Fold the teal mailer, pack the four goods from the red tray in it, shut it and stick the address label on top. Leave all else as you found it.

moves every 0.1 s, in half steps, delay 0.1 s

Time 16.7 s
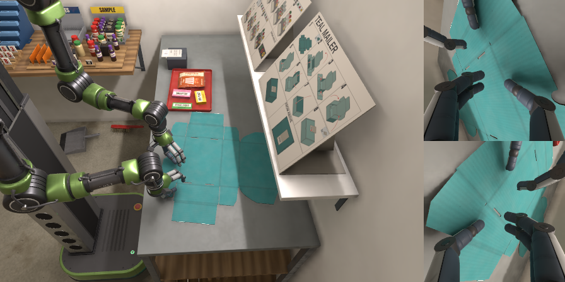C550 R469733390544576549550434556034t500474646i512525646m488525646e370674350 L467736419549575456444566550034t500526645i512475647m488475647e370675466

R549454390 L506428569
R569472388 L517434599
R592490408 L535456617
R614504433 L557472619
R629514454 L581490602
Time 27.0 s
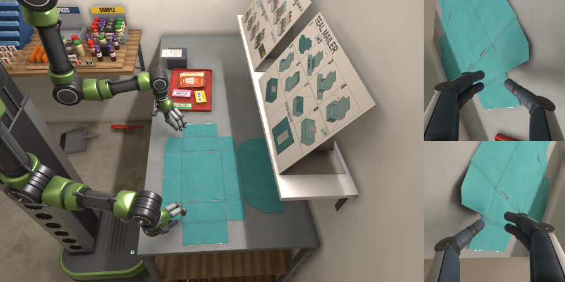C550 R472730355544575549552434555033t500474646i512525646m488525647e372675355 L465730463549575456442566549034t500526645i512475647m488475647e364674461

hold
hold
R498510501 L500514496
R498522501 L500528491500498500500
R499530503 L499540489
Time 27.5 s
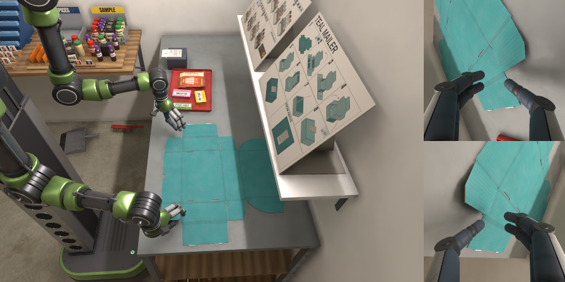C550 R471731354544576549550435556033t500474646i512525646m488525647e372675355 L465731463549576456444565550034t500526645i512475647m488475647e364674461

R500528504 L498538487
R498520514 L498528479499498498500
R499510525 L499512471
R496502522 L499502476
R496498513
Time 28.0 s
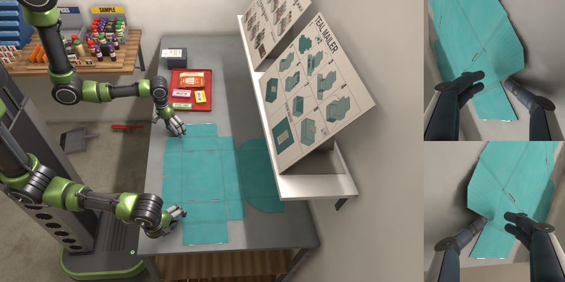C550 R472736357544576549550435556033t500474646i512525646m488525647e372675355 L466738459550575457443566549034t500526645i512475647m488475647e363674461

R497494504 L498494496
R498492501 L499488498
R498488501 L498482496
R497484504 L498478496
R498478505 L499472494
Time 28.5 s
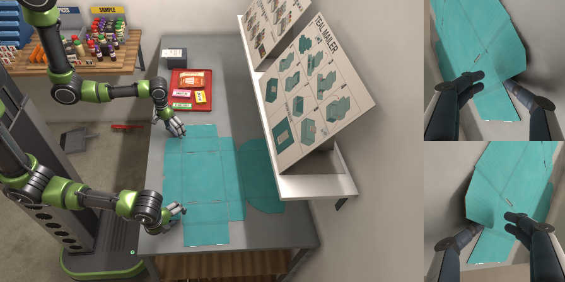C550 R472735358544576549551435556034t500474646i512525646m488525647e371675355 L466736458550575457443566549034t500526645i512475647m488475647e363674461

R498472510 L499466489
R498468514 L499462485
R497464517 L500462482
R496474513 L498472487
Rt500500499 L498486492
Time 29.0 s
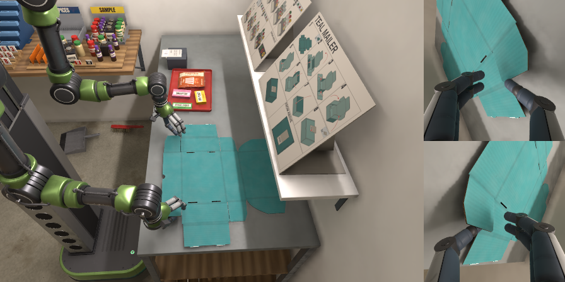C550 R472729361544576548551435556034t500474646i512525646m488525647e370675354 L466729455550575457443566549035t500526645i512475647m488475647e362674462

hold
hold
R500498500
R500500500 L498500501t500499500
R499506498502496499500 L497510504500498500500
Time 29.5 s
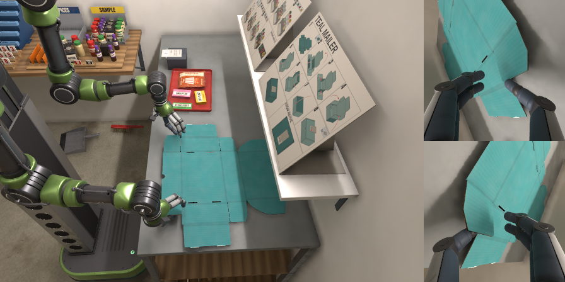C550 R471728362544576549550435556034t500474645i512525646m488525647e370674354 L466728454550575457443566549035t500527645i512475647m488475647e362674462

R499516498502494499500 L496522506500496500500
R499522498 L497532511
R501524497 L495534516
L494522519
L494504514
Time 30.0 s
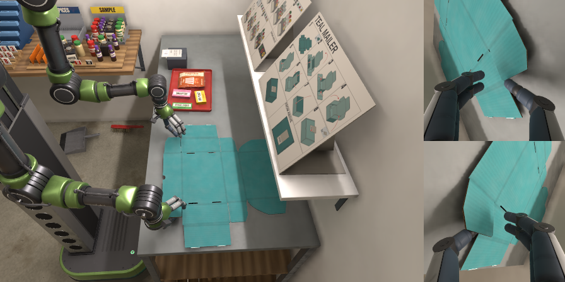C550 R472732361542575550549434557034t500474645i512525646m488525647e371675354 L466733456550575457443566548034t500526645i512475647m488475647e362674462

R498500501 L496474488
Rt500501501 L499452453
L504458411
L509480376
L512500357500500500500
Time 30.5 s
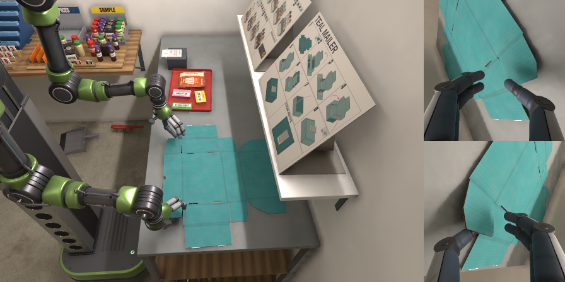C550 R472732361543575550549434557034t500474646i512525646m488525647e371675354 L466728448550575458442566549034t500526645i512475647m488475647e361674463

L511510351
L509518360
Rt500500499 L508528379
L505542417
L501550454
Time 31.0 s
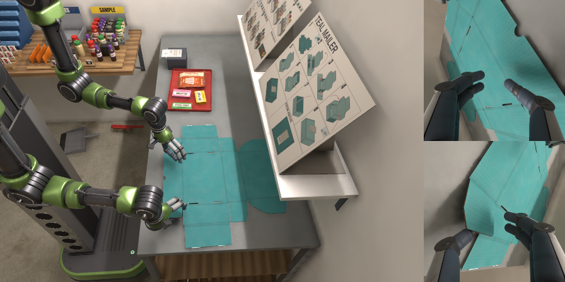C550 R472732361543575550549434557034t500474646i512525646m488525647e371675354 L468731418551576459442565549034t500526645i512475647m488475647e370675466

L500542482
L500524496
R498488505
R498476510 Lt500501500
R498468521 L498502501t500502501
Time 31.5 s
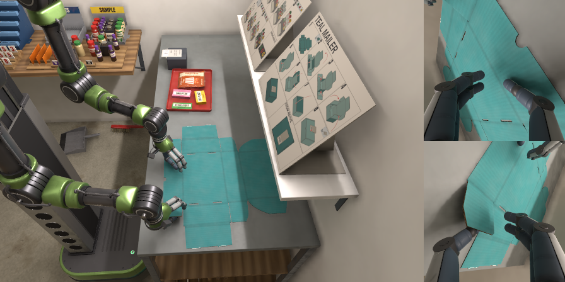C550 R472731362543575550549434557034t500473645i512525646m488525647e371675354 L469738414550575458442566548032t500524645i512475647m488475647e373675465

R495468534 Lt500503501
R493470548t500501500 L499500503500502500500
R492474556 L498500505t500504501
R491482561500502500500 L499502507
R491490565 L499502507500502500500t500505501
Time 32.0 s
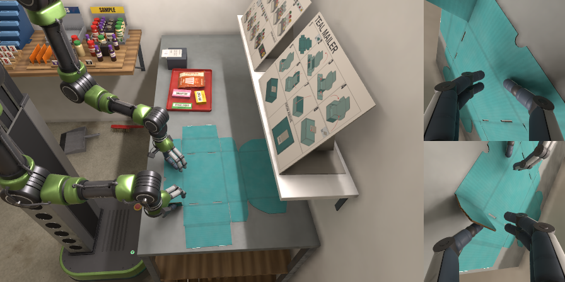C550 R471725370543575550549434557034t500474645i512525646m488525647e370674353 L469738415550575458443566549032t500524645i512475647m488475647e373675465

R490500568 L499502507
R493510569502502499500 L497502508500502500500
R493520566 L497502508t500506501
R493526562 L497502508500502500500
R494532555
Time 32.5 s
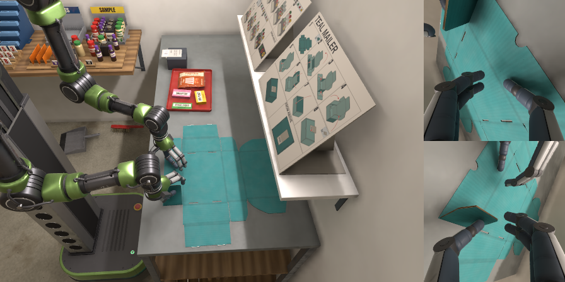C550 R470727385544575549550434556034t500474645i512525646m488525647e369674351 L469738416549575457443566550033t500524645i512475647m488475647e372675465

R494538546t500501501 L498502505500502500500t500506501
R495540534500502500500 L498502505t500507501
R497538524
R497530513
R497522508 L497502504
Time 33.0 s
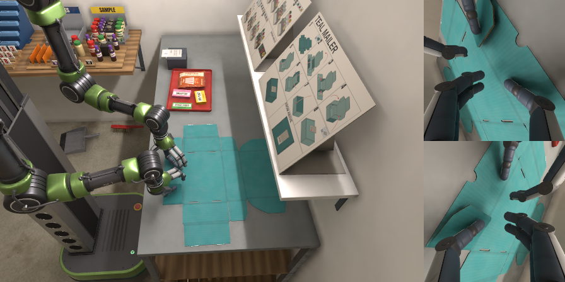C550 R469735393544575549550434556033t500475646i512525646m488525647e371675349 L469738417549575456444566550034t500525645i512475647m488475647e372675465

Rt500498500 L496496506
R499510503t500495500 L497486511t500507502
Rt500493501 L496464531
Rt500491502 L496446558t500503501
Rt500490503 L493452591t500496499
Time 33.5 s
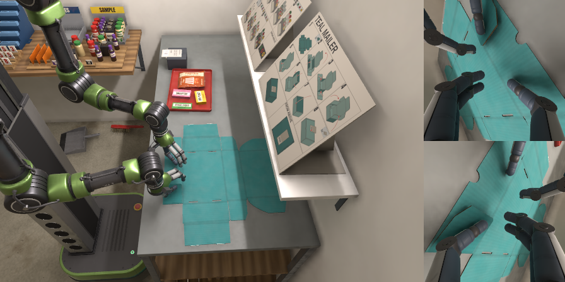C550 R469737394544575549550434556028t500480644i512525646m488525647e372675349 L469734420549575456444566550040t500532647i512475647m488475647e371675465

Rt500489503 L493472614t500495499
Rt500488503 L491490628t500495499
Rt500487503 L493496632
Rt500486503 L491500632
Rt500485503 L492506625
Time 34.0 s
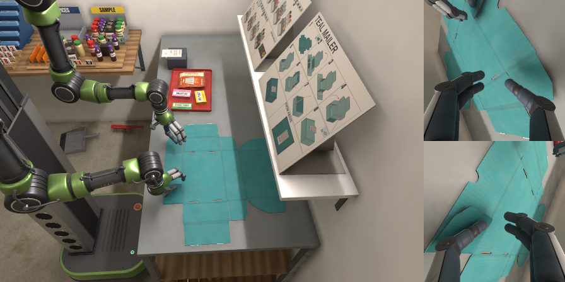C550 R469736394544575549550434556029t500479644i512525646m488525647e372675349 L467729445549575456444566550035t500527646i512475647m488475647e364675464

Rt500484503 L495524595
L496542558
R497508499t500483503 L499538525
Rt500483504
Rt500482504
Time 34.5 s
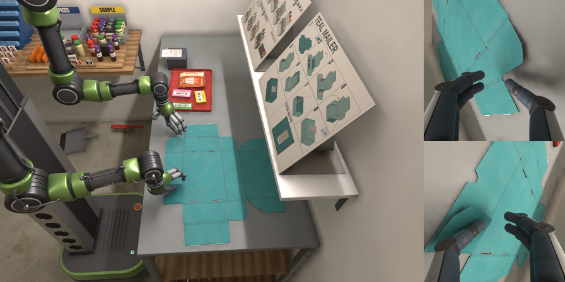C550 R469736394544575549550434556031t500477644i512525646m488525647e372675349 L466735461549575456444566550035t500527646i512475647m488475647e364675461

hold
Rt500482503
Rt500481503
hold
Rt500480503
L502500499
hold
Rt500479503
hold
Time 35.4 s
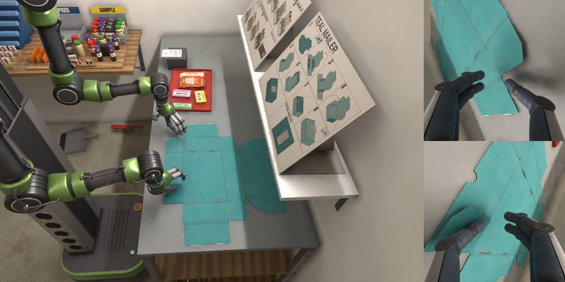C550 R469735394545575549550434556032t500476645i512525646m488525647e372675349 L466735461549575456444566550035t500527646i512475647m488475647e365675461

hold
R496510497t500478502 L499506494
R496508497 L497510486502498499500
L497510477
Rt500479502 L500504473500498500500
L501500479
R494510496 L501498488
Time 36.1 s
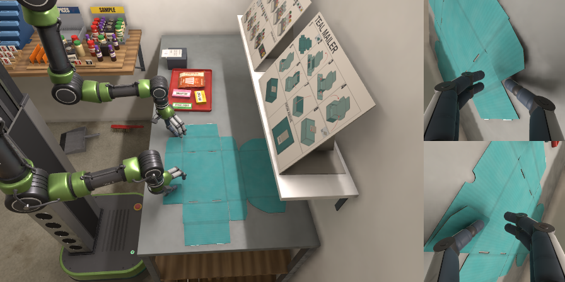C550 R469735394545575549550434556034t500474646i512525646m488525647e372675350 L466737458550576457443566550035t500527646i512475647m488475647e364674461

L501492493
L500484491t500498500
L501476488
Rt500481502 L499468485t500497499
L501464479t500496499
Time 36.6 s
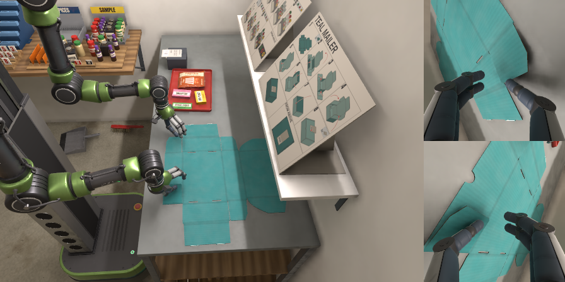C550 R469735395545575549550434556035t500473646i512525646m488525647e372675349 L466734457550576457443565550037t500528646i512475647m488475647e363674462

Rt500482502 L502462477
L502472481
Lt500497500
Rt500483502
hold
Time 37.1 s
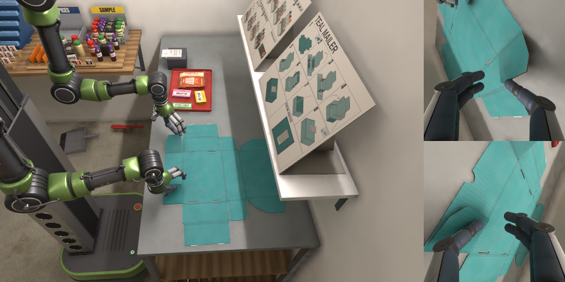C550 R469735394545575549550434556035t500473646i512525646m488525647e372675349 L466728454549576457443565550034t500526645i512475647m488475647e363674462

L500500496
L501498493
L502484481
Rt500484502 L502470465t500499500
L504462451
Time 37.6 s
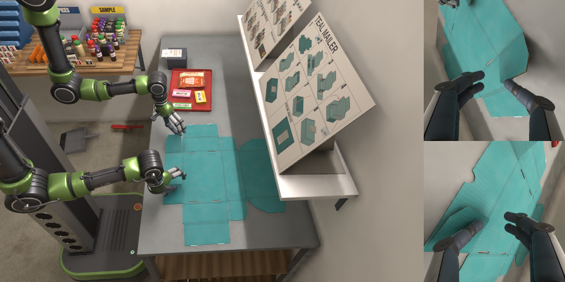C550 R469735394545575549550434556035t500473646i512525646m488525647e372675349 L466727454549576457443565550033t500525645i512475647m488475647e363674462

L505464439
L505472430t500501501
Rt500485502 L506482423t500502501
L506498420t500503501
L506516420t500503501
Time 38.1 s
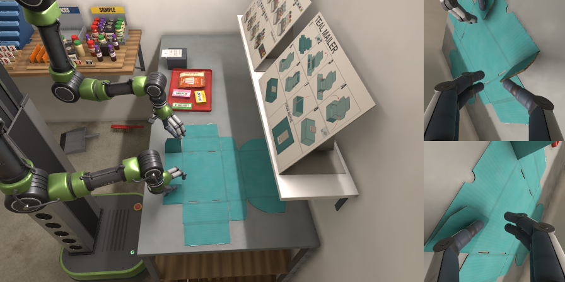C550 R469735394545575549550434556035t500473646i512525646m488525647e372675349 L467720441550576458443565550032t500524645i512475647m488475647e364675464

L504536428
L503548436
L502556447t500501500
Rt500485502 L502558456
L501554468
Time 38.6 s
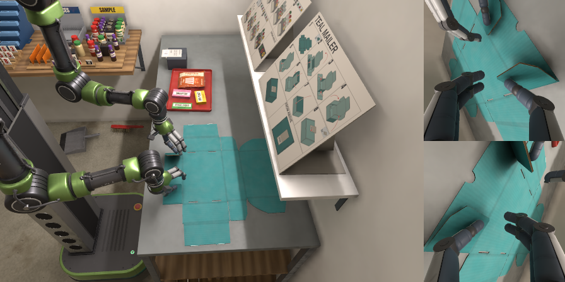C550 R469735394545575549550434556035t500473646i512525646m488525647e372675349 L468727426550576457443565550034t500526646i512475647m488475647e368675465

L501546475
L501530484t500501500
R496504493t500486502 L500512496
R503476476501498502500 L498474519
R515446450500496500500 L500442545t500504501
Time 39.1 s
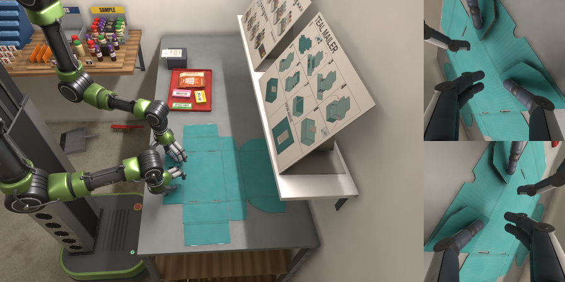C550 R469735394545575549550434556035t500473646i512525646m488525647e372675349 L469736421550575457443566550032t500524645i512475647m488475647e370675465

R530432417500496500500 L511428582
R543440395t500501500 L522442608t500502500
R560460389t500510499 L541462620t500499500
R580476394t500513498 L562478617
R604494418t500511498 L591494595
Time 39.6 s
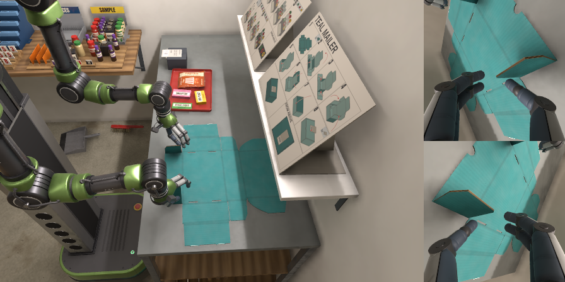C550 R476724377543575550549434557045t500463647i512525646m488525647e375675352 L472724438549575456443566549036t500528646i512475647m488475647e369675464

R623508442 L613508572
R633516461 L628516556
R636520471 L631520550
R635518474 L629520546
R633520475 L627522545
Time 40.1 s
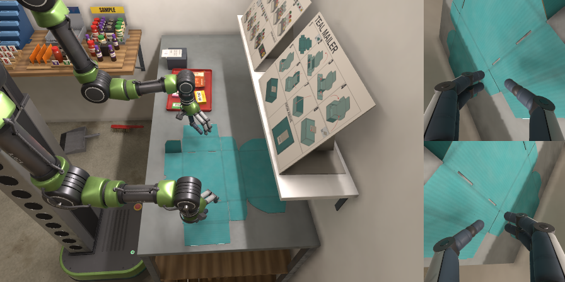C550 R503726364543575550549434557034t500474645i512525646m488525647e401673352 L497726455549575456443566549034t500526646i512475647m488475647e393674464

R626532478 L619532540
R612546481 L605546534
R572552488 L570550523
R535546493 L535546511
R506532499 L506530504
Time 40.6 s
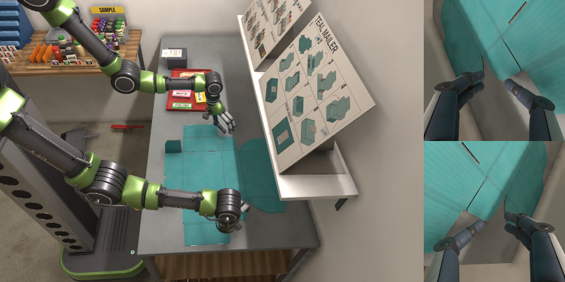C550 R530734359543575551549434557034t500474645i512525646m488525647e430662349 L522734463549575456443566549034t500526646i512475647m488475647e420664468

R496514502 L497514499
R495504512 L496504488
R497500520 L498502479
R498500519 L501502479
L501500488
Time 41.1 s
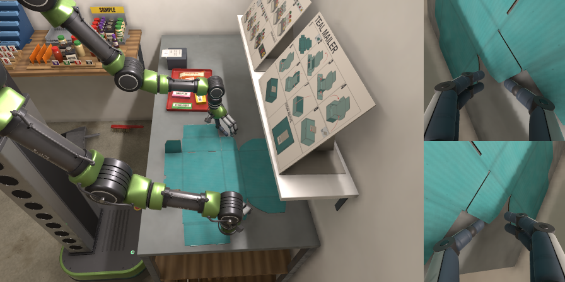C550 R530738360543575550549434557034t500473645i512525646m488525647e432661349 L524738462550575457443566550034t500526645i512475647m488475647e423663468

R497496508 L498496492
R496490506t500504500 L498490492
R496482506 L498484492
R497476508t500505499 L498476492
R497470511t500506499 L496470488t500495499
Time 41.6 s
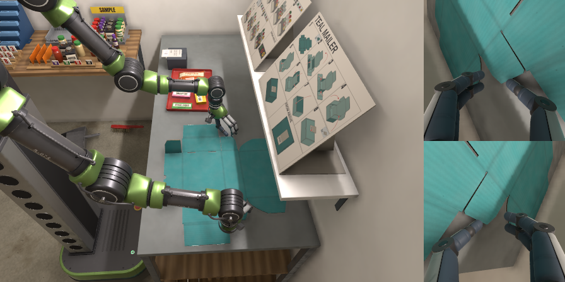C550 R531737361543576549549435557037t500470646i512525646m488525647e431661349 L524737461549576458443565550038t500530646i512475647m488475647e422663468

R494468514t500507499 L497466486
R496476513t500507499 L497476486t500494499
R496488513t500507499 Lt500493499
Rt500507499
Lt500493499
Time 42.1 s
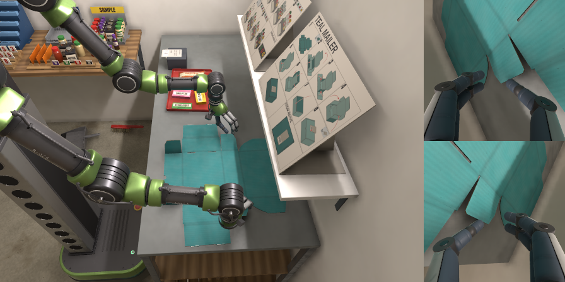C550 R531731362543576549549435558035t500473646i512525646m488525647e430662350 L524731461550576458443565550037t500529646i512475647m488475647e421664467

Lt500493499
R498500510 L499498489t500492498
R497486517 L500486482
R497472524t500506499 L500470473
R496462536t500506499 L501460462t500493499
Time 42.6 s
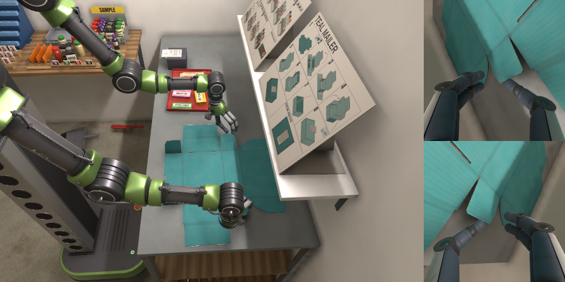C550 R531730362543576549549435558034t500474646i512525646m488525647e430662350 L524731460549576458443565551035t500527645i512475647m488475647e421664467

R494460546 L500458453
R495460552t500502500 L502460447
R494460550t500497500 L501460450t500499501
R494472537t500495501 L500472464t500501501
R494484519 L497484481t500502501
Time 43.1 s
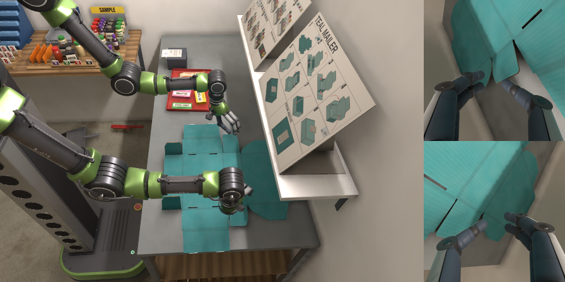C550 R530722371543575550549434557029t500479645i512525646m488525647e428663353 L524722451549576457443565550029t500521644i512475647m488475647e420664464

Lt500504501
Lt500504500
Lt500504500
hold
hold
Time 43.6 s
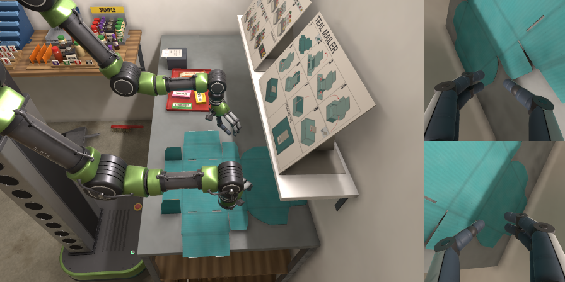C550 R530720374543575550549434557033t500474646i512525646m488525647e428664354 L524720448550575457443566550033t500525645i512475647m488475647e420664463

hold
L496498502
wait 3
R500502469 L477512451
R499504437 L459526402
R500504412500502500500 L444536365500502500500
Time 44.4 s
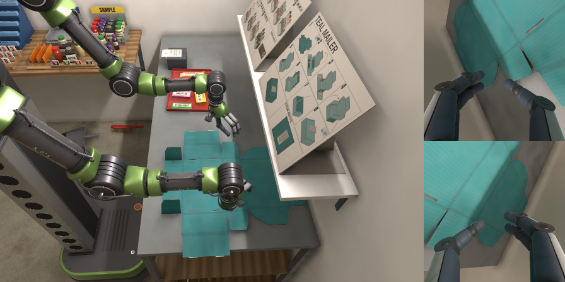C550 R530720371543575550549434557033t500474646i512525646m488525647e428664354 L523722445549575457443566550034t500526645i512475647m488475647e419665463

R497504407 L445536357
R497508407 L442538357
R498516413498502501500 L444542365500502500500
R500546430 L453552391
R500574451 L466560425
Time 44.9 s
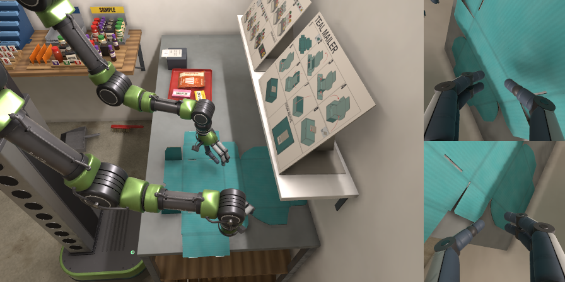C550 R530723351543575550550434556033t500474646i512525646m488525647e429663347 L511730414549576457444565551034t500526645i512475647m488475647e411668454

R497584477 L480550461
R496572497499502498500 L490530485
R497544517 L496512497
R497520529
R495502534
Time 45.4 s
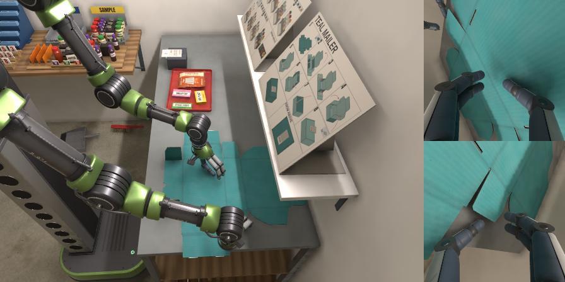C550 R530738348544575549550434556033t500474646i512525646m488525647e432661344 L508738406549576457444565551031t500523644i512475647m488475647e410668451

R497492533 Lt500505502
R498480530 Lt500506502
R498470528 Lt500507502
R498460526
R497454529 Lt500508502
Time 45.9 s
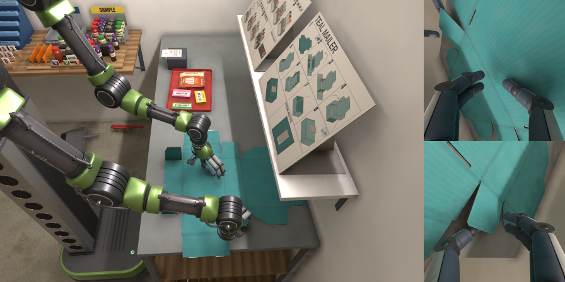C550 R530735355544575549550434556034t500474646i512525646m488525647e430662347 L508738406549576457444565551031t500523644i512475647m488475647e410668451

R496454536 Lt500509503
R496458545
R496466554 Lt500510503
R495474561 Lt500510502
R495486565t500501499
